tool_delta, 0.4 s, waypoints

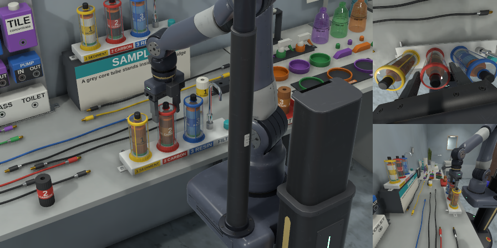R -78 1002 1474, 0 100 0, 74 0 67, 67. Base. Camera 1949, -1 58 82, 100 2 0

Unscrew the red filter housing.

R500500500500500567500 B500500500
